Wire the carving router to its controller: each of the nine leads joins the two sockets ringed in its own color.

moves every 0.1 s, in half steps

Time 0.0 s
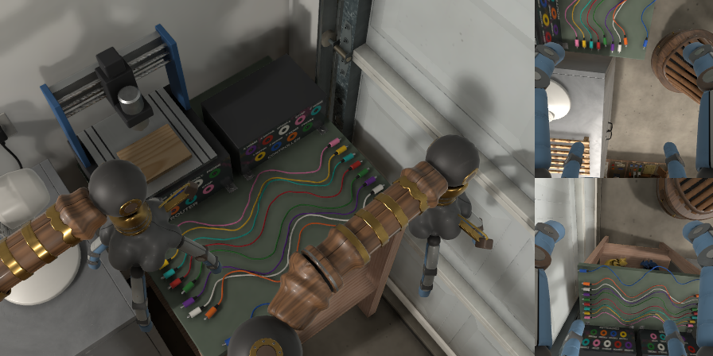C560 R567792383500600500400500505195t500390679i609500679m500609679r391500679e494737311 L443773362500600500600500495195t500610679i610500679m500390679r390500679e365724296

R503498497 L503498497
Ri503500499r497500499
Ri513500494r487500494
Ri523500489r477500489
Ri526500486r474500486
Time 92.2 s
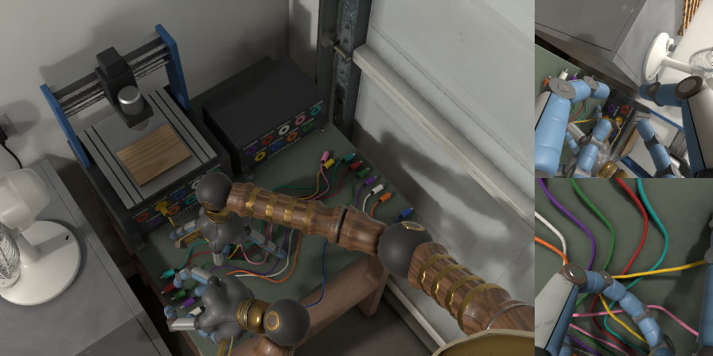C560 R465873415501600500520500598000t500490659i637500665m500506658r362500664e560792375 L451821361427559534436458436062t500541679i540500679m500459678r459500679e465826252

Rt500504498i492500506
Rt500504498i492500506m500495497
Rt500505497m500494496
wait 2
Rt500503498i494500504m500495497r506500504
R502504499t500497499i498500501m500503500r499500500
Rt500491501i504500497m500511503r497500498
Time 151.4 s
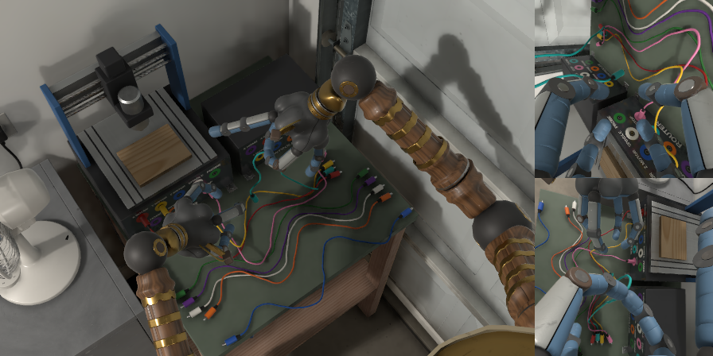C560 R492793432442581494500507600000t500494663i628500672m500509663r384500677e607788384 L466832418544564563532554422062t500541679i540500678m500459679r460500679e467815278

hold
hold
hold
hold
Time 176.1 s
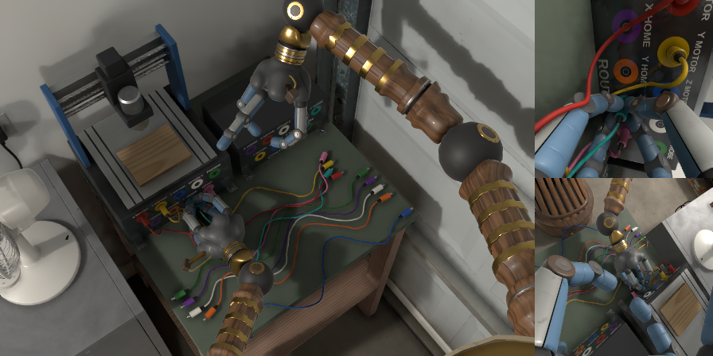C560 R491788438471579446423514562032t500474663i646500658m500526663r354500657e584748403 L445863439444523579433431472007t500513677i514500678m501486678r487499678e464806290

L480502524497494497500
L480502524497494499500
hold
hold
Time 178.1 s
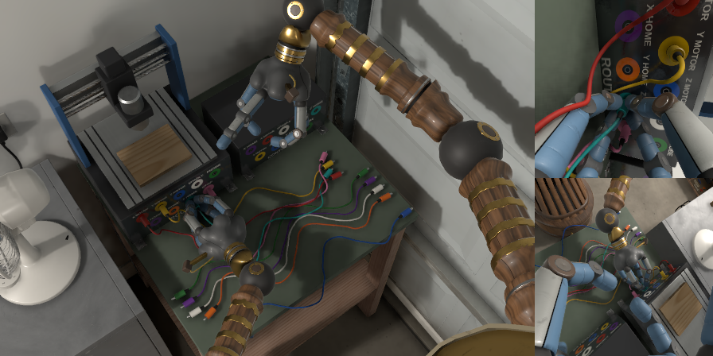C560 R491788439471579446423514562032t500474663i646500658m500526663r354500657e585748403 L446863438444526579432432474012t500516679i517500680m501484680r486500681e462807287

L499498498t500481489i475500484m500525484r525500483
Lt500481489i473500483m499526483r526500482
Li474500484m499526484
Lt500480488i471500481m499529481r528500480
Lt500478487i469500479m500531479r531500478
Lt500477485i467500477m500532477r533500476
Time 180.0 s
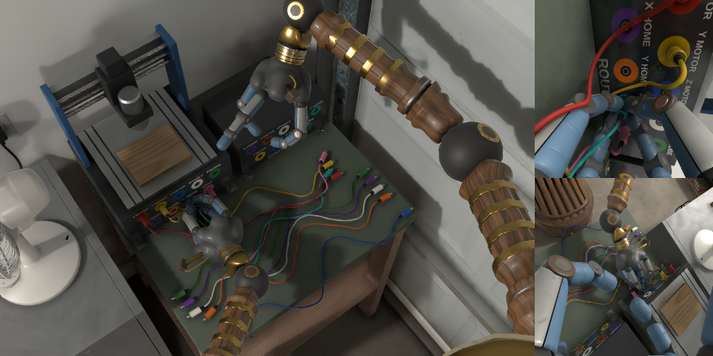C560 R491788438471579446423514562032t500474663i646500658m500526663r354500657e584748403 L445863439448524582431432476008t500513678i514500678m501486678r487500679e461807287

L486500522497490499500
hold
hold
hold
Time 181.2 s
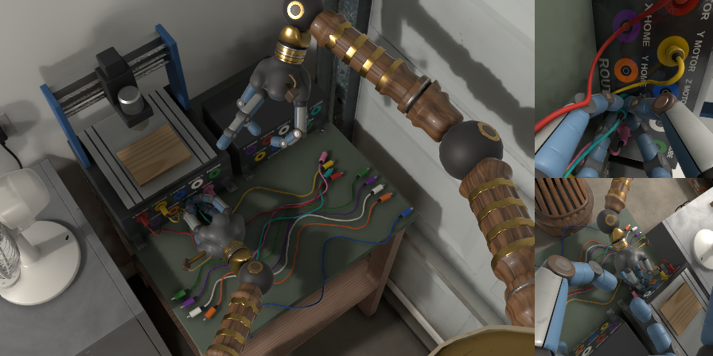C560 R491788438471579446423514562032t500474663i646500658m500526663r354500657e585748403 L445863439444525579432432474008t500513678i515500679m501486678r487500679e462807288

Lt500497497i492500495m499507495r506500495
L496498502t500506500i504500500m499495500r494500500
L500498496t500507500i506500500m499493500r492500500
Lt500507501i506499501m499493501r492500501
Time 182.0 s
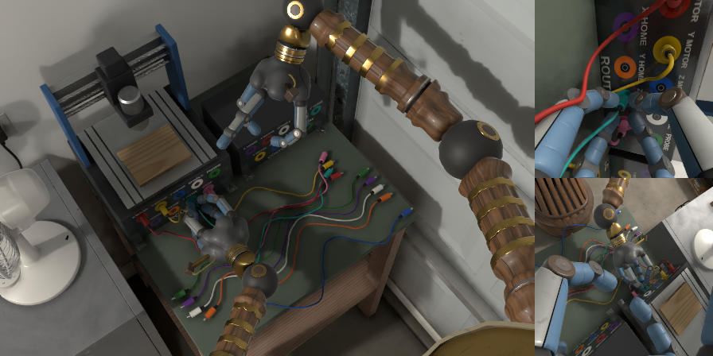C560 R491788439471579446423514562032t500474663i646500658m500526663r354500657e585748403 L449861434444527578431432474024t500521679i522500679m500477679r479500679e461810282

L529454446499492494500i499500500m500501500
L519442444499486487500i498500500m500502499e496520467
L505434441500480485500t500503500i502500500m500499499r497500500e496516471
L489432435499476483500t500509500i508500500m500493500r491500500e501514473
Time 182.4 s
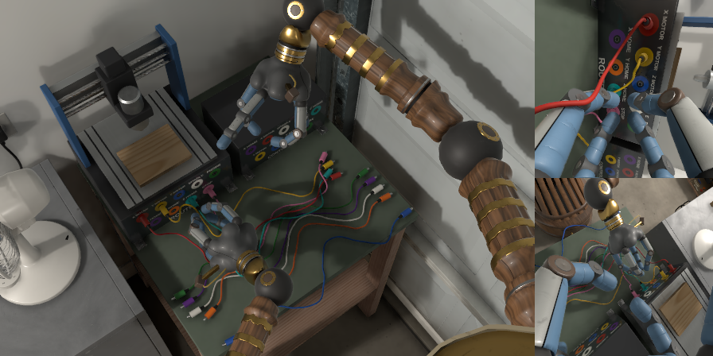C560 R491788439471579446423514562032t500474663i646500658m500526663r354500657e585748403 L453849422439533572428438468023t500521679i522500679m500478679r479500679e461816272

R499504492502502499500t500503500m500497500 L477432429497474479500t500514500i514500500m500487500r486500500
R498534477510506493500t500505500m500495500 L470432426497474477500t500516500i517500500m500483500r483500500
R497568460518510486500t500505500m500495500 L465434426497472477500i515500500
R496584451520512485500t500505500m500494500e532548488 L462434425497470477500t500506500
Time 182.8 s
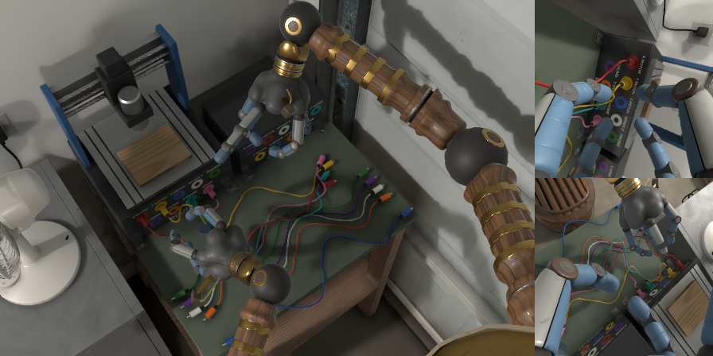C560 R491797435474584453426514566024t500479663i646500658m500522663r354500657e589754402 L447835406433545560426450455057t500539679i538500679m500462678r462500679e462820265

R496584451520512485500t500501499m500499499e527542488 L462434425497470477500i503500500
R496584451521512484500t500503498i498500502m500495497r502500502e520540487 L460434424497470477500
R494584452522512486500t500502500i500501500m500497500r499500500 L460434424497470477500i499500500
R494584452522510486500t500502499i499500501m500496498r501500501 L460434424497470477500
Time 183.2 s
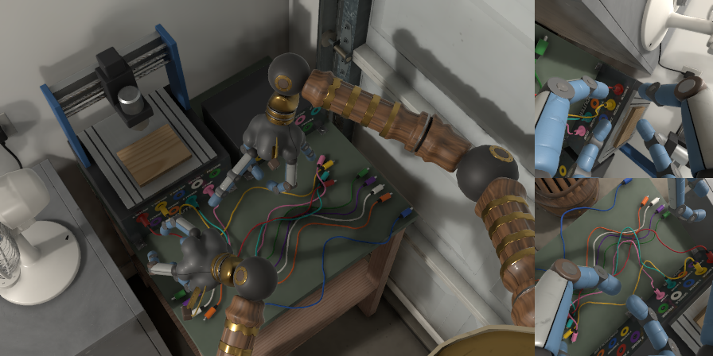C560 R490816425481593469434511574016t500482662i645500658m500517662r355500658e596763399 L438822389432558544429461441062t500541679i542500679m500459679r459500679e461820264

R497582453521510484500t500504498i494500505m500493496r506500505 L462438429497474479500
R496582451520512485500t500501500i501500499m500499500r501500500e496530486 L476462456496482486500
R494582452520512487500t500502499i498500501m500497499r502500502e496528486 L490486483
R496580456520510487500t500499502i504500497m500504503r496500497
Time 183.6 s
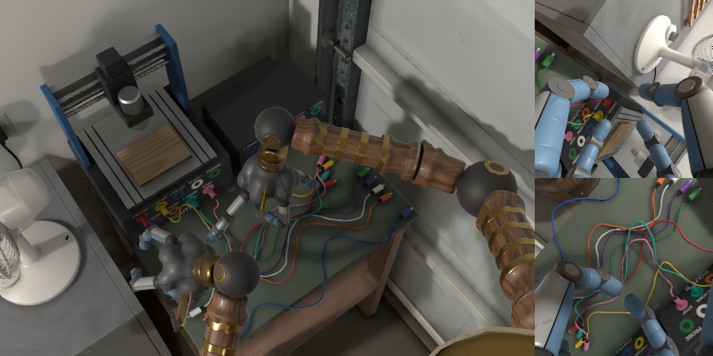C560 R489835416490598486442506581010t500484661i643500660m500514661r357500660e596771395 L433814379433566535433468433062t500541679i541500679m500459679r459500679e459818266

R498578455519510487500
R497574453517510488500m500503502
R496568456515508489500e476526484
R496540471e482512493
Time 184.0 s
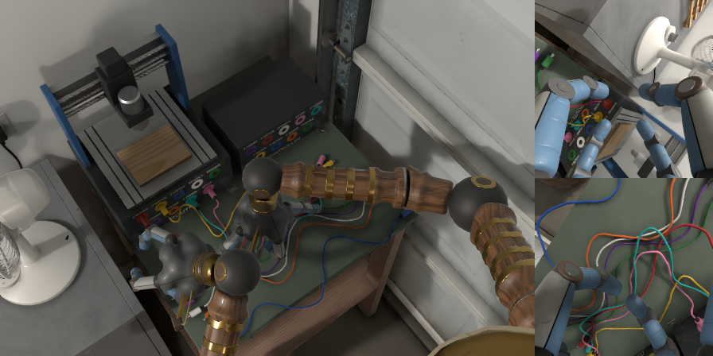C560 R489852407499600499448501586013t500484663i646500657m500516662r354500658e593778391 L433814380433566534433467433062t500541679i541500679m500459679r459500679e459818267

R500512489
R501498497500500500500
hold
R499502498
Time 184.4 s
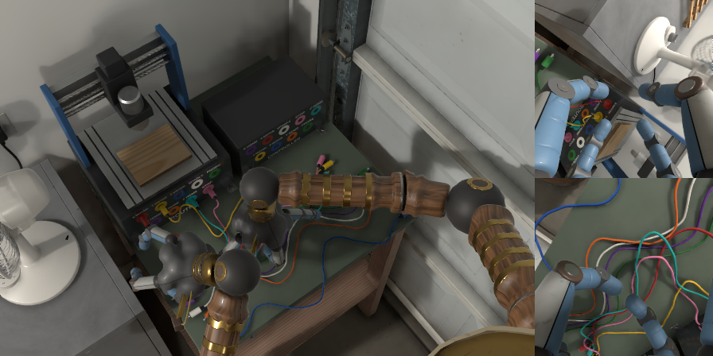C560 R489854406499600500449500586013t500484663i646500657m500516662r354500658e592779391 L433814380433566534434467433062t500541679i541500679m500459679r459500679e459818267

R498524495500502500500
R497546493500506500500
R498556490500506500500
R499554492502506499500e487520486
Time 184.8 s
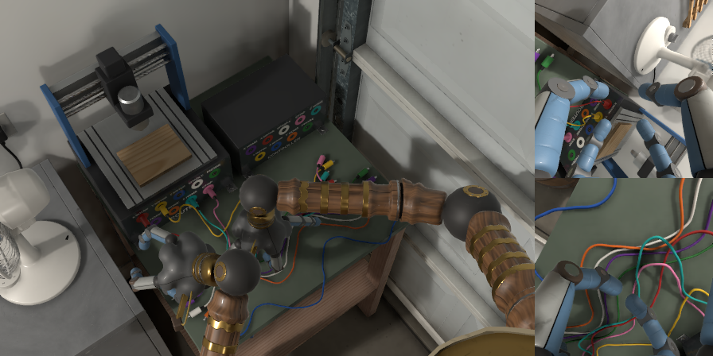C560 R488863406500600499452501587013t500484663i646500657m500516662r354500657e591783389 L433814380433566534434467433062t500541679i541500679m500459679r459500679e459818267

R499548492e488516488
R498538496501504502500e491514489
R500532496
R501526497
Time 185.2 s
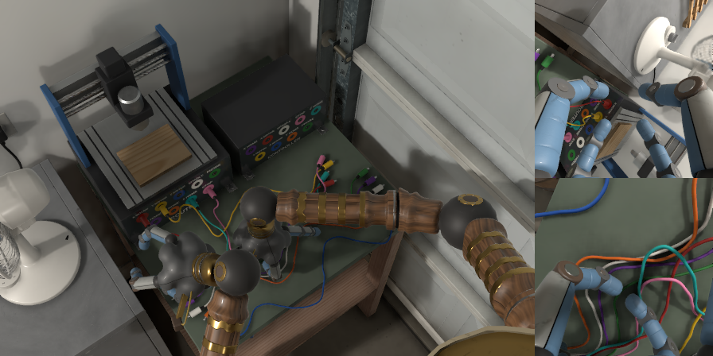C560 R488872405499600499454500589013t500484663i646500657m500516662r354500657e590786386 L433814380433566534433467433062t500541679i541500679m500459679r459500679e459818267

R501514497
hold
hold
Rt500502500m500499501
Rt500505500m500496501
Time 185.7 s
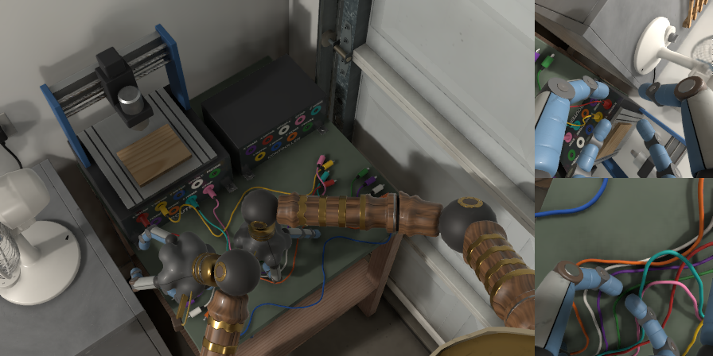C560 R488874405499600500454500589012t500484663i646500657m500516662r354500657e590787385 L433814380433566534433467433062t500541679i541500679m500459679r459500679e459818267

hold
Rt500505500m500496500
Rt500505500m500495500
Rm500495500
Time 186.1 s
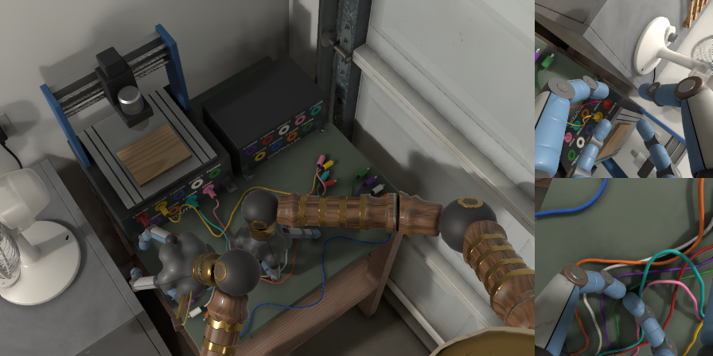C560 R488874405499600500454500589001t500491662i646500657m500511663r354500657e590787385 L433814380433566534433467433062t500541679i541500679m500459679r459500679e459818267

Rt500504500m500495500
Rt500504500m500495501
Rt500505500m500494501
Rt500503497i499500501m500495496r501500501
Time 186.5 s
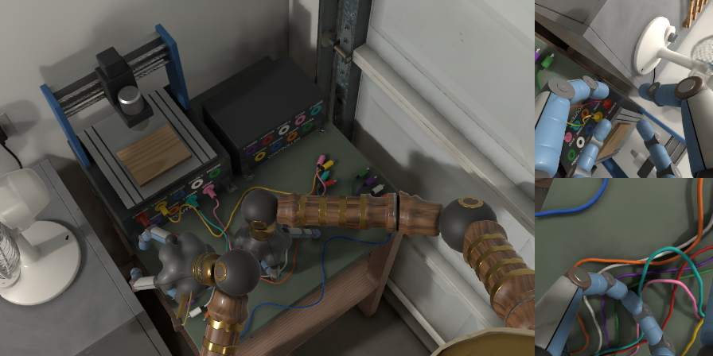C560 R488873405499600500454500589000t500493665i646500657m500509665r354500657e590787386 L433813379433566534434467433062t500541679i541500679m500459679r459500679e459818267

Rt500507494i495500504m500489492r505500504
Rt500510492i492500507m500485488r507500506
Ri492500506r508500506
Ri492500506r508500506
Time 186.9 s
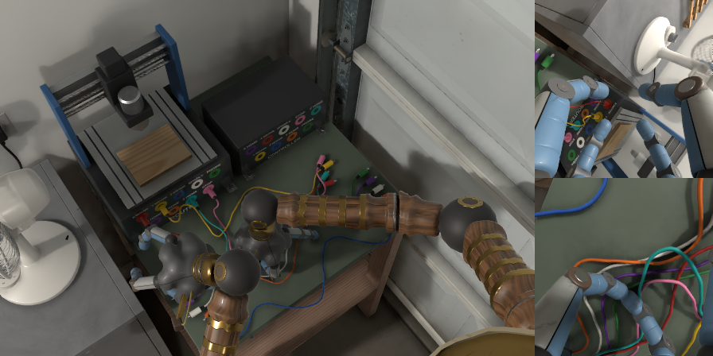C560 R488874405499600500454500589000t500493664i639500663m500508664r360500663e590787386 L433814380433566534434467433062t500541679i541500679m500459679r459500679e459818267

Ri492500506r508500506
Ri492500506r508500506
hold
Rr508500506
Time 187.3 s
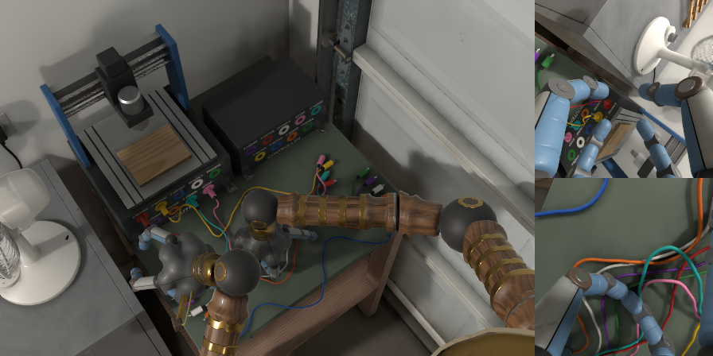C560 R488873405499600500454500589000t500493664i637500666m500508664r362500665e590787386 L433814379433566534433467433062t500541679i541500679m500459679r459500679e459818267

R498504496i492500506e491522484
Re489544465
Re488552457
Re485550456
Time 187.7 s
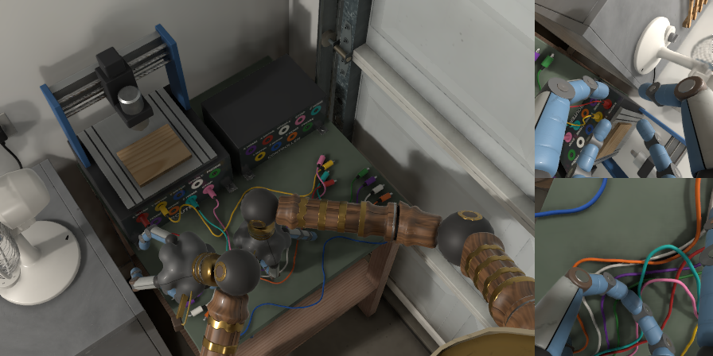C560 R488873405499600499454500589000t500493664i635500667m500508664r363500665e589794380 L433813380433566534433467433062t500541679i541500679m500459679r459500679e459818267

Re483548457
Re482546455
Re480542454
Re478538455
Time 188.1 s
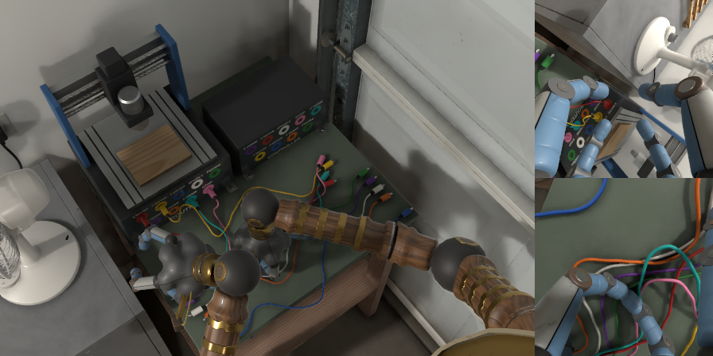C560 R488873405499600499454500589000t500493664i635500667m500508664r362500665e587804370 L433813379433566534434467433062t500541679i541500679m500459679r459500679e459818267

Re476536456
Re474534457
Re475530458
Re474526461
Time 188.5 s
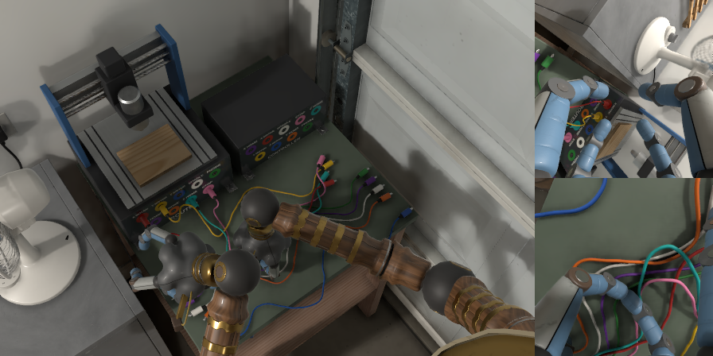C560 R488873405499600499454500589000t500493664i635500667m500508664r363500665e583811361 L433814379433566534434467433062t500541679i541500679m500459679r459500679e459818267

Re472522462
Re472520462
R501506497e473518464
Re472516466
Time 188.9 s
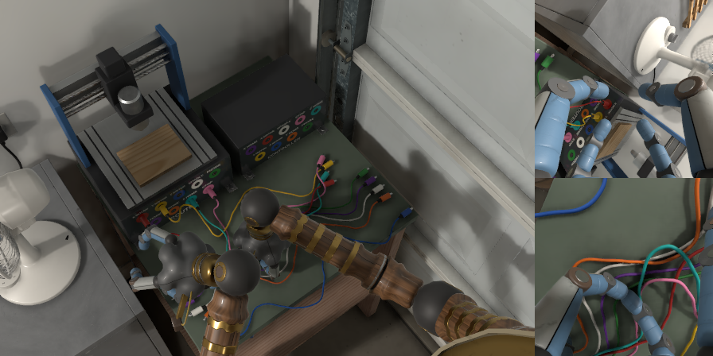C560 R488873405499600499454500589000t500493664i634500667m500508664r363500665e578816353 L433814379433566534434467433062t500541679i541500679m500459679r459500679e459818267

Re473514468
Re474512470
Re474510470
Re475510472
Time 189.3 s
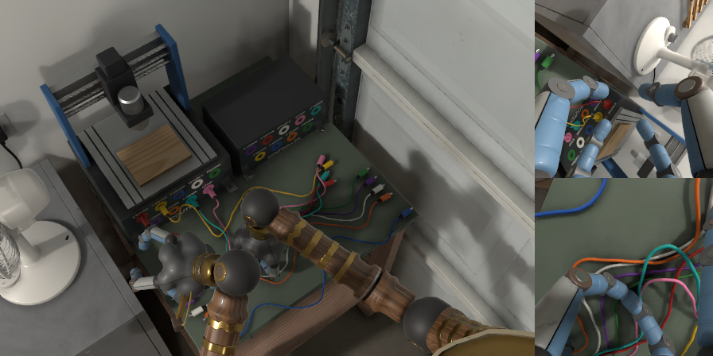C560 R488873405499600499454500589000t500493664i634500667m500508664r363499665e573819346 L433813379433566534434467433062t500541679i541500679m500459679r459500679e459818267

hold
R503506497
hold
hold
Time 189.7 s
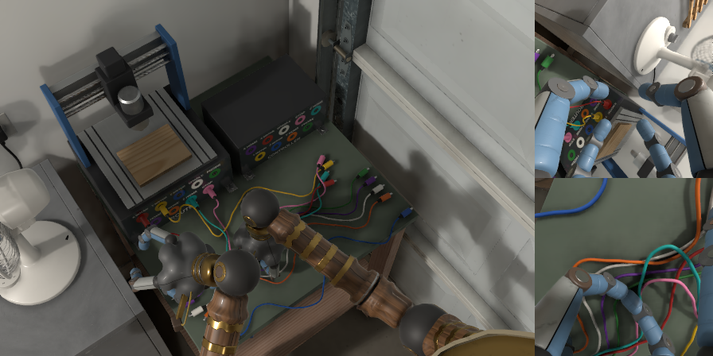C560 R488873405499600499454500589000t500493664i635500667m500508664r363500665e571820344 L433814379433566534433467433062t500541679i541500679m500459679r459500679e459818267

R504482498
R505456502
R506432508501502502500r506500504
R510418513501504508500r505500503
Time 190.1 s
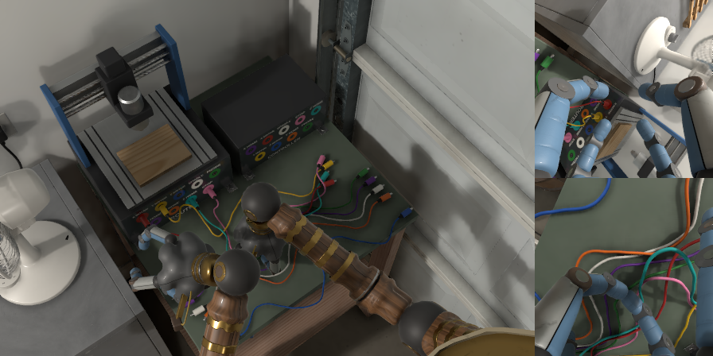C560 R488865406498600500455499589000t500493664i629500671m500508664r370500670e571819345 L433814380433566534433467433062t500541679i541500679m500459679r459500679e458818267

R518412521500506515500
R524410529500510524500r503500502
R527412536501514532500r503500502
R531414541502516539500
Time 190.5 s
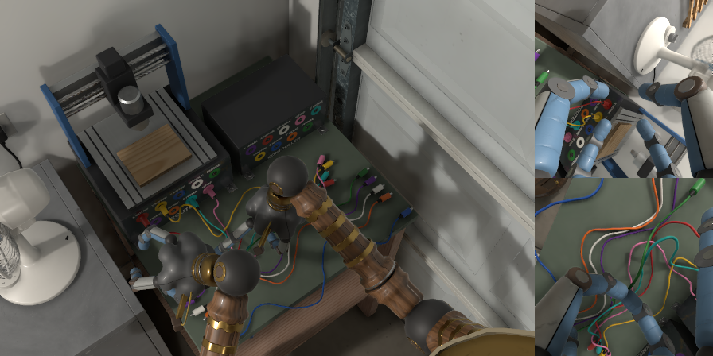C560 R492846412481598502462491592000t500493664i629500671m500508664r375500673e575820346 L433814379433566534433467433062t500541679i541500679m500459679r459500679e459818267

R534416542501518543500r501500500
R534418542501518543500r499500499
R530426537503516540500r500500499
R523434532503514536500r503500501 L502500499501498497500
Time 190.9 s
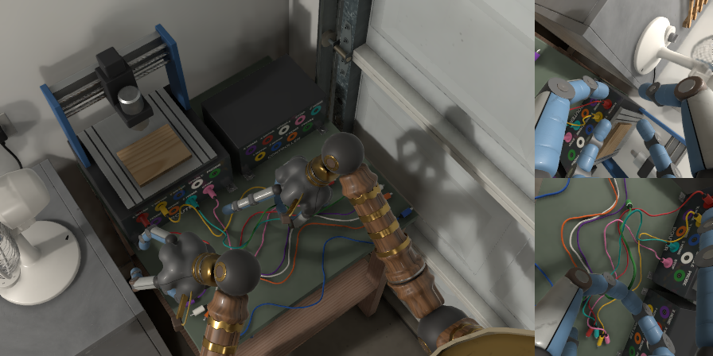C560 R498828421452587508479480596000t500493664i629500671m500508664r376500673e581822343 L433813380433566534433467433062t500541679i541500679m500459679r459500679e459818267

R516448521502512530500r504500502 L516506511506492480500
R510460513502510523500r506500503 L530512524511484460500
R507470506500508520500 L537514530514480452500
R504474500501506517500 L537514530513480450500
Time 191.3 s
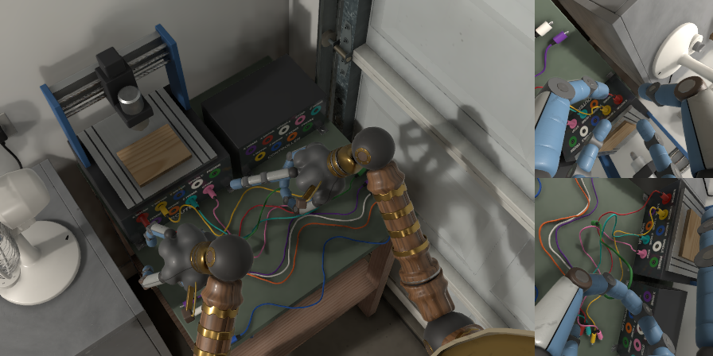C560 R501818425437577513491477597000t500493664i629500671m500508664r382500676e584824340 L439817384447578533436488424062t500541679i541500679m500459679r459500679e460815273

R503476497502506514500r503500501 L537514530513482450500
R500476496502506514500 L536514528513482450500
R498476496502504514500 L536516528513480450500
R501474497501504513500 L536516528513480450500
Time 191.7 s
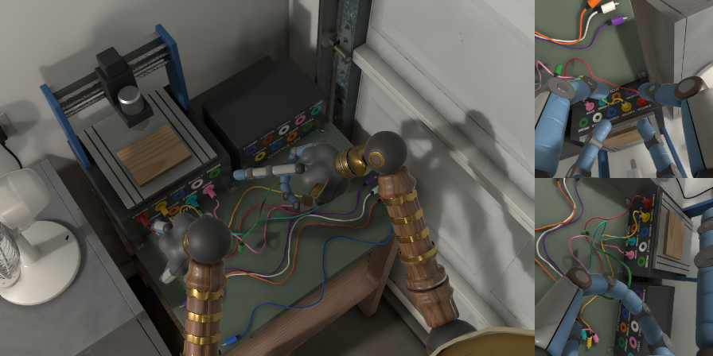C560 R501813425430569516497475597000t500493664i629500671m500508664r385500677e585825337 L449821391474590534449517416062t500541679i541500679m500459679r459500679e463813279

R500470496500504511500 L534516529513482450500
R500464496500504511500 L534516529515482450500
R498454496501504508500 L534518527515480450500
R499444498500502504500 L535518526513480450500
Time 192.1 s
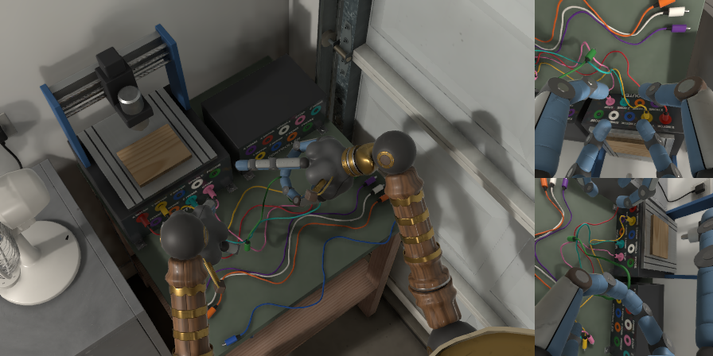C560 R501805425425564519502474597000t500493664i629500671m500508664r385500677e585825337 L458825399503591541474540412062t500541679i541500679m500459679r459500679e466814280

R501438497 L535518526514482452500
R501438497 L536520528516482452500
R498460496 L534520529516480452500
L535520526515480450500
